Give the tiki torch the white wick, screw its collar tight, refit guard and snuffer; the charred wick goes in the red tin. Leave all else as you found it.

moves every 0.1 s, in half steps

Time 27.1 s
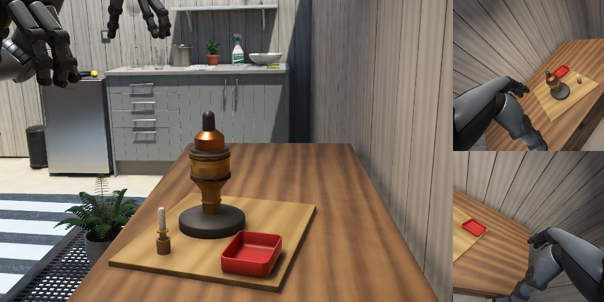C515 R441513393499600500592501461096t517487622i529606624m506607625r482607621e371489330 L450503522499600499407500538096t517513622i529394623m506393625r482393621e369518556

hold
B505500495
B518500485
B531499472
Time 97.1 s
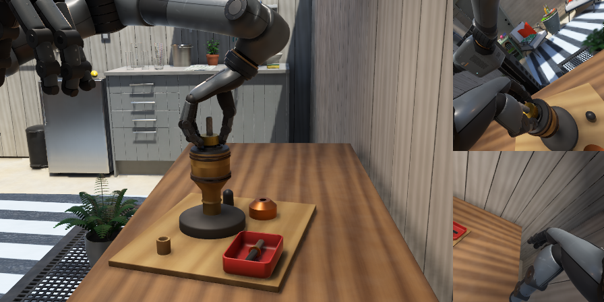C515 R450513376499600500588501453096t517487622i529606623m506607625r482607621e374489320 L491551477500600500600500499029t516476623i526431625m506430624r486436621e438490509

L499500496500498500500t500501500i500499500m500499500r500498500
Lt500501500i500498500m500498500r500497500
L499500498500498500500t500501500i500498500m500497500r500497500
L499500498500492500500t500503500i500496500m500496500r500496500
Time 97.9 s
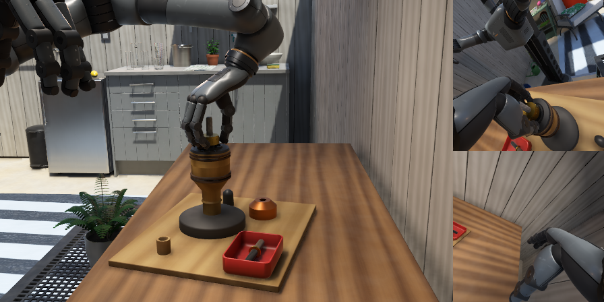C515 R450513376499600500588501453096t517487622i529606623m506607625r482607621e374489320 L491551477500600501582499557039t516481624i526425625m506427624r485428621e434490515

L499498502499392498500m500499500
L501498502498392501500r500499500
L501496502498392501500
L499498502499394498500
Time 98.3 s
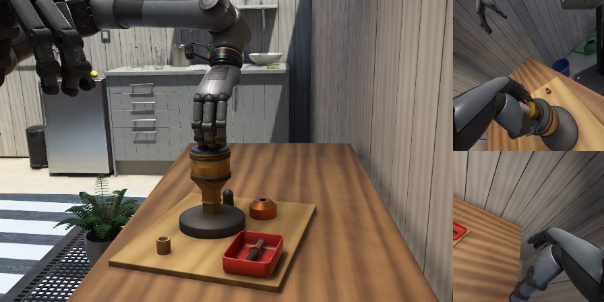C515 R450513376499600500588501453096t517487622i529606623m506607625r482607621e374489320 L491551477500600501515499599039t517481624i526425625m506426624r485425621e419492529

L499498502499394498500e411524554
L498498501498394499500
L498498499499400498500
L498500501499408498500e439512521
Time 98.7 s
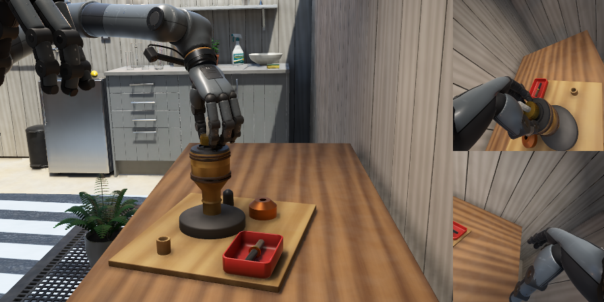C515 R450513377499600500588501453096t517487622i529606623m506607625r482607621e374489320 L491552478499600501441499581039t517481624i526425625m506426624r485425621e401496538

L499500498499412498500
L499498496499414498500
L499498496499414498500
L499500498499410498500
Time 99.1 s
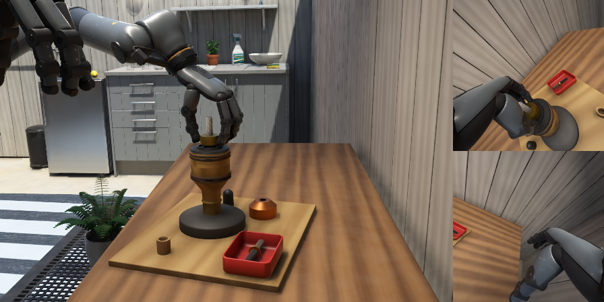C515 R450513376499600500588501453096t517487622i529606623m506607625r482607621e374489320 L491551478499600500404499527039t517481624i526425625m506426624r485425621e395495539

L499500498500406500500
L499500498500400500500
L500500500500396500500
L502502499500394500500
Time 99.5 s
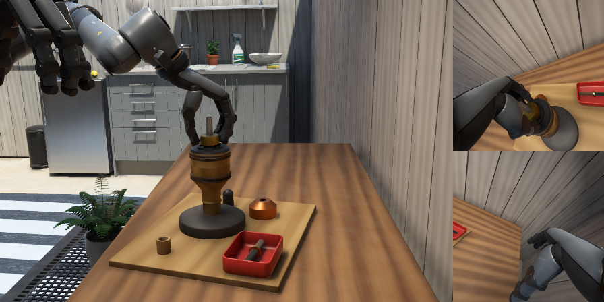C515 R450513376499600500588501453096t517487622i529606623m506607625r482607621e374489320 L491551478500600499412500452039t517481624i526425625m506426624r485425621e405493536

L502502499500392500500
L500502500502392501500
L498500499502396501500e583496442
L498500499502430501500
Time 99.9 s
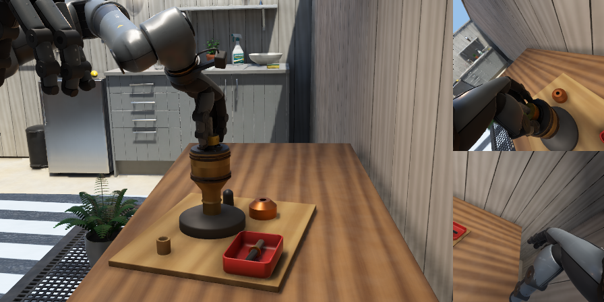C515 R450513376499600500588501453096t517487622i529606623m506607625r482607621e374489320 L491551477502600500470500405039t517481624i526425625m506426624r485425621e424493525

L499498498501474502500
hold
hold
hold
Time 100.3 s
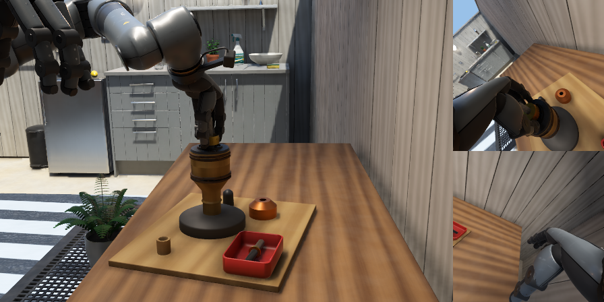C515 R450513377499600500588501453096t517487622i529606623m506607625r482607621e374489320 L491551478501600500475500403039t517481624i526425625m506426624r485425621e427493523

hold
Lt500495500i500505500m500504500r500505500
Lt500490500i499511500m500510500r501510500
L498498501500502500500t500488500i499512500m500512500r501512500
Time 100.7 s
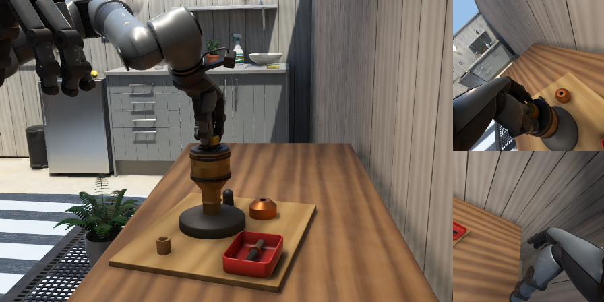C515 R450513376499600500588501453096t517487622i529606623m506607625r482607621e374489320 L491551477500600500475500403030t517478624i526431625m506432625r486432621e427493523

L499500502500510500500t500497499i500501499m500499500r500504500
L499500502500544500500t502483495i499508497m500500498
L498500501500582500500t503468488i499515494m500504496
L499498502500602500500t504464485i498519493m500508496
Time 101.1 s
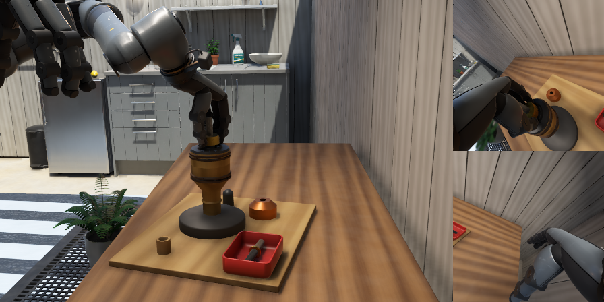C515 R450513376499600500588501453096t517487622i529606623m506607625r482607621e374489320 L491552477500600500437500422027t517474623i526431624m506431624r486434621e420493528

L499498502499606498500t504466486
L501498504499608498500t504465486i498523493m500512497r500502500
L501496504500608500500e412510535
L503496503499602498500
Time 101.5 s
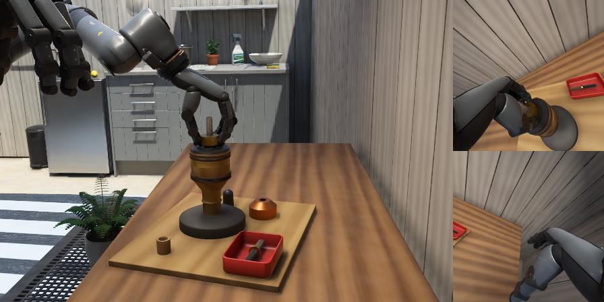C515 R450513376499600500588501453096t517487622i529606623m506607625r482607621e374489320 L490552477499600501400499492026t516474623i525431625m506431624r486436621e401494537

L503498503498598499500
L503498503499594498500
L503498503500588500500
L505498503500586500500e516512500
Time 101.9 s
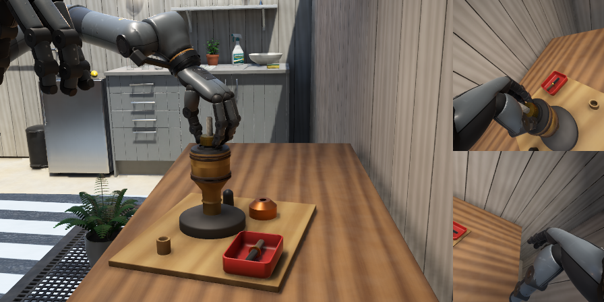C515 R450513376499600500588501453096t517487622i529606623m506607625r482607621e374489320 L490552477500600501414500551026t516474623i525431625m506431625r486436621e395495539

L505498503500588500500
L504498501500590500500
L504498501501596502500
L504500499501604502500
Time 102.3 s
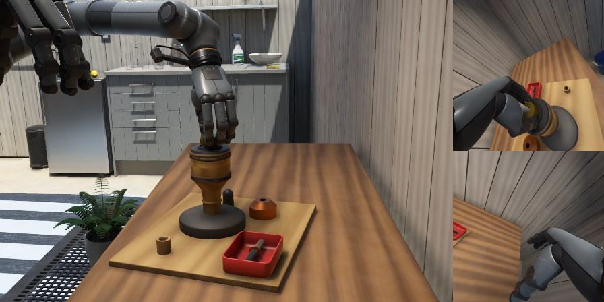C515 R450513377499600500588500453096t517487622i529606623m506607625r482607621e374489320 L490552478500600500475500597026t517474623i525431625m506431625r486436621e404496537

L503500497500608500500
L503500497500608500500
L501500498501608502500
L501500496502608501500e582482430
